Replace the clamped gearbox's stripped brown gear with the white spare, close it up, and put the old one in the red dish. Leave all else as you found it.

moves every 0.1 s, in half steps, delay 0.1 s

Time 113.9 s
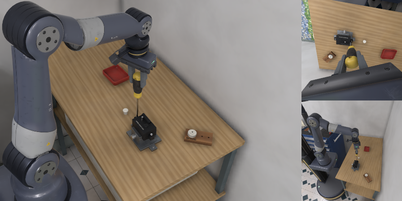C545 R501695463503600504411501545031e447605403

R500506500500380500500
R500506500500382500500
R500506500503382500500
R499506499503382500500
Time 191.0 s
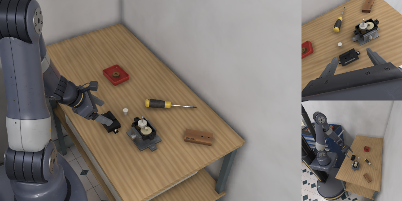C545 R471732463561575527542499409090e434608417

R482536508500478503500
R497518503
hold
hold
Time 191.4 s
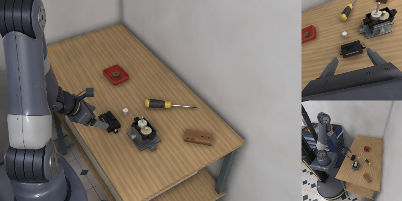C545 R466738464555576536555500416090e433611425

hold
R507516504
R513532509
R518542510
R516540509
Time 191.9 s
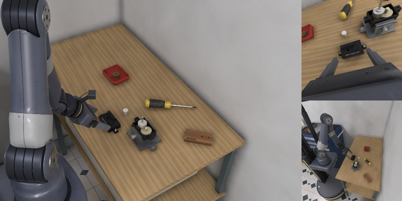C545 R468743466555576536554500416090e434614430

R512532508
R507522504
R504512501
hold
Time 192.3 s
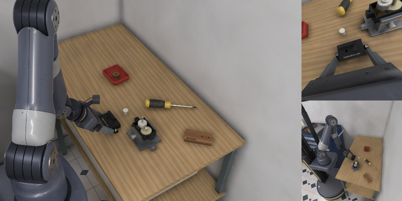C545 R470750467555576536554500416090e437620440

R501498499
R500498497500498500495
hold
R501498499500500500495
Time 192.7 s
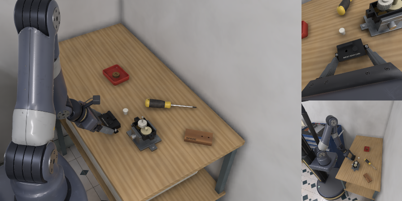C545 R470750467554576536555500417086e437621441

R501498499500500500495
hold
R500500497500500500495
hold
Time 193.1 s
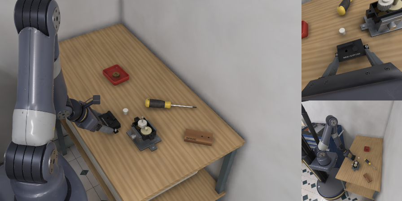C545 R471750467555576536555500417078e437621440

R501500499500500500495
hold
R501500499500500500495
hold
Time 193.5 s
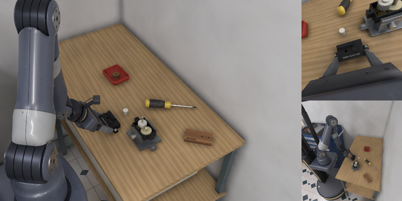C545 R471750467555576536555500417078e437621440

hold
R501488499
R503472497501502499500
R514446491504506490500
R529426483506508478500
